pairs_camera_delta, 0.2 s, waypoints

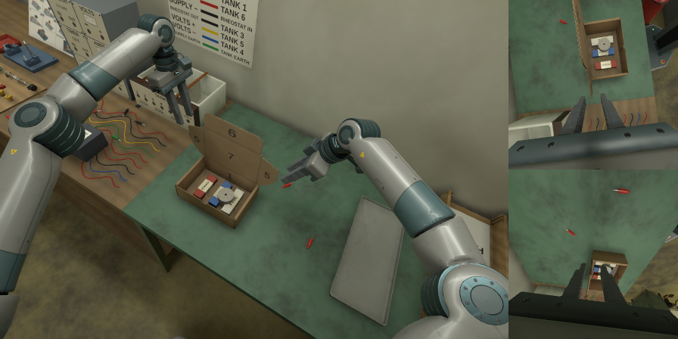R 103 14 779, -47 34 81, -49 66 -57, 36. L -226 -171 845, 8 68 73, -49 66 -57, 36. Base. Camera 1687, 10 -60 -80

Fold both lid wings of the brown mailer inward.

R: position x=-24 y=+15 z=+36 rotation rx=+0.1 ry=-0.4 rz=-0.8 | L: position x=+7 y=+22 z=+22 rotation rx=-0.3 ry=-0.5 rz=-0.7 | base forward=+0 left=+0 turn_left=+0.0
